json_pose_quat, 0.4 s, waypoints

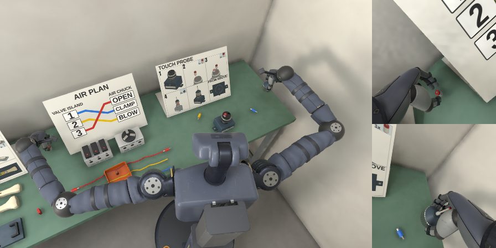R 585 -406 182, 0 0 -100, 96 -29 0, 48, tips 15 16 124, 21 80 125, 4 79 125, -13 74 122, -28 76 109. L 378 749 37, 0 0 -100, -97 -23 0, 23, tips 15 -28 124, 24 -66 125, 7 -66 126, -10 -40 66, -21 -39 59. Base. Camera -262 183 1170, 53 -10 -84, -10 -99 5
{"right": {"position": [0.585, -0.406, 0.182], "rotation": [0.000, 0.803, 0.596, 0.000], "gripper": 0.048, "thumb": [0.015, 0.016, 0.124], "index": [0.021, 0.080, 0.125], "middle": [0.004, 0.079, 0.125], "ring": [-0.013, 0.074, 0.122], "little": [-0.028, 0.076, 0.109]}, "left": {"position": [0.378, 0.749, 0.037], "rotation": [0.001, 0.784, -0.621, -0.001], "gripper": 0.023, "thumb": [0.015, -0.028, 0.124], "index": [0.024, -0.066, 0.125], "middle": [0.007, -0.066, 0.126], "ring": [-0.010, -0.040, 0.066], "little": [-0.021, -0.039, 0.059]}, "base": [0.000, 0.000, 0.000]}

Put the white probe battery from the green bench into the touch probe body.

{"right": {"position": [0.584, -0.406, 0.182], "gripper": 0.034, "thumb": [0.017, 0.038, 0.120], "index": [0.021, 0.066, 0.123], "middle": [0.004, 0.071, 0.123], "little": [-0.028, 0.075, 0.109]}, "left": {"position": [0.378, 0.749, 0.028], "rotation": [0.000, 0.784, -0.620, 0.000], "middle": [0.006, -0.066, 0.125], "ring": [-0.010, -0.040, 0.065]}}
